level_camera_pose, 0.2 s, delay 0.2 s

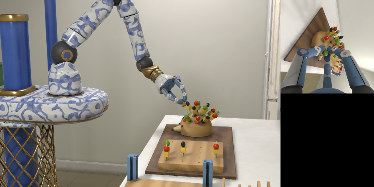R 171 383 1696, 61 52 -60, -9 -71 -70, 10, tips 0 -17 146, 7 4 146, -12 7 146. Base. Camera 503, 0 20 98, 100 1 0
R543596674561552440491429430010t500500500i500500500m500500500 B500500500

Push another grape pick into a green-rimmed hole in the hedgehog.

R543597673561552440491429430000t500503498i498499499m503497498
